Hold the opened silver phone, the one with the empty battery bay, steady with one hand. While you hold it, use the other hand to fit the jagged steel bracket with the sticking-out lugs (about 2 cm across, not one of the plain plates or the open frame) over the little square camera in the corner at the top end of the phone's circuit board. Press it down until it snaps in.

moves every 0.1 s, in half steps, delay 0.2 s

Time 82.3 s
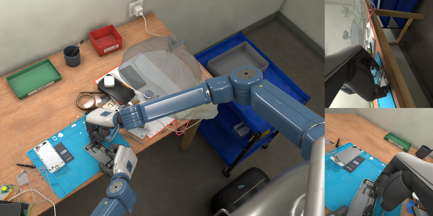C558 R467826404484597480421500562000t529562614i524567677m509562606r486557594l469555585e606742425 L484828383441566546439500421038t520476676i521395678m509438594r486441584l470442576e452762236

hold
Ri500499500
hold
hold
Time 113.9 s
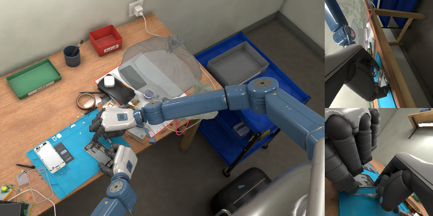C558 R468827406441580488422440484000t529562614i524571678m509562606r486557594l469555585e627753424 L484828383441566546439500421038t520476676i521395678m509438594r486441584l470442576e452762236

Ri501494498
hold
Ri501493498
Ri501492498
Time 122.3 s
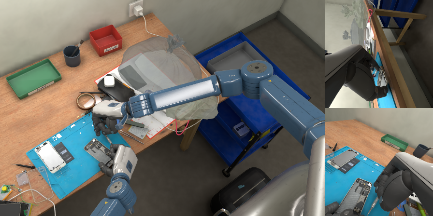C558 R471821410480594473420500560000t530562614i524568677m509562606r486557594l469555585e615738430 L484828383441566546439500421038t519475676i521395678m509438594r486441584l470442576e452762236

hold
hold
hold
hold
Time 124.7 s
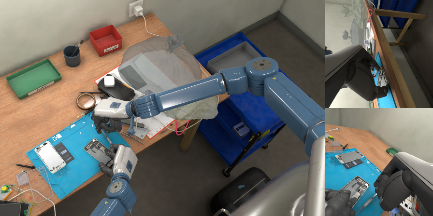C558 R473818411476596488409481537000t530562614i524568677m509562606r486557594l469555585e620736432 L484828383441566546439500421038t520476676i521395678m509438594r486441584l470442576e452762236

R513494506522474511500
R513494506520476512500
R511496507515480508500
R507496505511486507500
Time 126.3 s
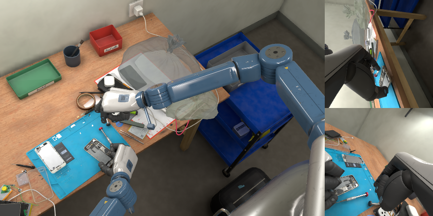C558 R477804418466594502406466505000t530562614i524568677m509562606r486557594l469555585e629724438 L484824382441567546439500421039t520476677i521394678m509438594r486441584l470442576e451761236

R523474525 L509450442t501509500i500490500m500500507r500501507l501501505
R517482520 L510460436t501506500m500500505r500500503
R509490509 L509474444r500500503l501500502
R504496503 L507484459
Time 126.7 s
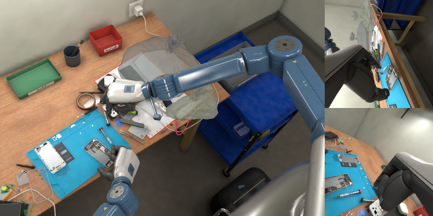C558 R482798423466594502406466505000t530562614i524568677m509562606r486557594l469555585e634716441 L486813372441567546439500421053t521485677i521383678m509438603r486443592l469445583e447754230

L503492477
Ll500500501
hold
hold
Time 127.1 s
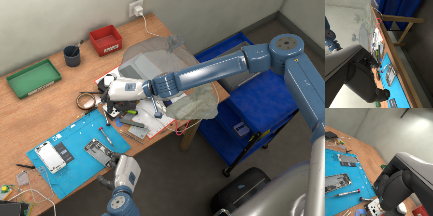C558 R483797424466594502406466505000t530562614i524568677m509562606r486557594l469555585e634714441 L487810365441567546439500421056t521487677i521381678m509438605r486443594l470445584e446749222

hold
Lt500499500
hold
hold
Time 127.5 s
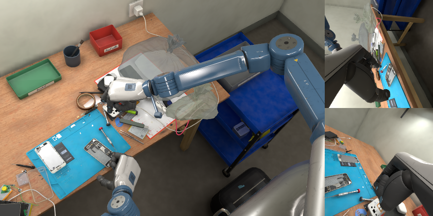C558 R483797424466594502406466505000t530562614i524568677m509562606r486557594l469555585e634714441 L487811365441567546439500421056t521487677i521381678m509438605r486443594l469445585e446749222

hold
hold
hold
hold
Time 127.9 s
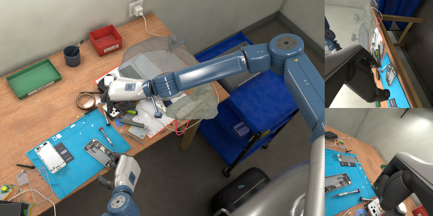C558 R482797424466594502406466505000t530562614i524568677m509562606r486557594l469555585e634714441 L487811365441567546439500421055t521486677i521381678m509438605r486443594l469445585e446749222

done
